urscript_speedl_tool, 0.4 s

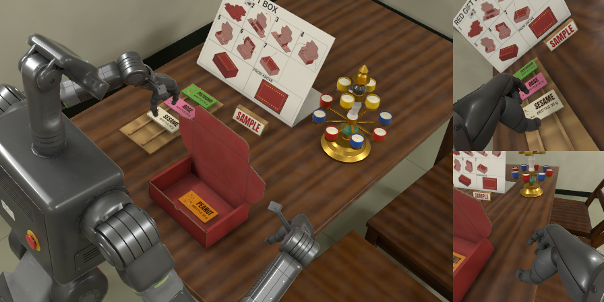R 198 1395 1070, -44 81 39, 71 4 71, 38, tips 16 10 124, 15 84 125, 7 44 74, -10 41 66, -22 39 60. L -119 1396 1524, 0 100 0, -69 -1 -72, 38, tips 15 -10 124, 15 -83 125, 6 -44 74, -10 -40 66, -21 -39 60. Base. Camera 1468, 3 72 69, 100 -5 0

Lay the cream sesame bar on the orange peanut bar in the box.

speedl(in_tool([0.000, -0.001, 0.000, 0.00, 0.00, 0.00]), a=5) # right
rq_move(152) # right
set_thumb([0.000, 0.000, 0.000]) # right
set_index([0.000, 0.000, 0.000]) # right
set_middle([0.000, 0.000, 0.000]) # right
set_ring([0.000, 0.000, 0.000]) # right
set_little([0.000, 0.000, 0.000]) # right
speedl(in_tool([-0.001, -0.001, 0.001, 0.00, 0.00, 0.00]), a=5) # left
rq_move(154) # left
set_thumb([0.000, 0.000, 0.000]) # left
set_index([0.000, 0.000, 0.000]) # left
set_middle([0.000, 0.000, 0.000]) # left
set_ring([0.000, 0.000, 0.000]) # left
set_little([0.000, 0.000, 0.000]) # left
set_base([0.000, 0.000, 0.000])
